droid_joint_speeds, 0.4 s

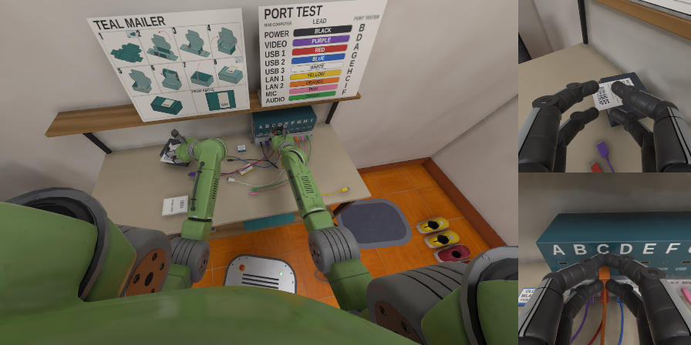R joints -18 -17 75 31 7 -23 94, 697 8 132, 88 30 -36, 32 -95 0, 0, tips 18 -4 146, 18 5 146, -18 8 147, -18 -9 147. L joints 0 -35 73 71 93 99 -57, 494 405 187, 31 83 -47, 94 -35 0, 13, tips 18 15 146, 18 -14 147, -18 -14 147, -18 15 147. Torso joints 700. Base. Camera 99 9 732, 52 7 -85, 13 -99 0

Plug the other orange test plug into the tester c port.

[0.00, 0.15, -0.09, -0.08, -0.01, 0.02, 0.01, 1.00, 0.000, 0.000, 0.000, 0.000, 0.000, 0.000, 0.000, 0.000, 0.000, 0.000, 0.000, 0.000, 0.00, 0.01, 0.00, -0.01, 0.00, 0.00, 0.00, 0.90, 0.000, 0.000, 0.000, 0.000, 0.000, 0.000, 0.000, 0.000, 0.000, 0.000, 0.000, 0.000, 0.000, 0.000, 0.000, 0.000]
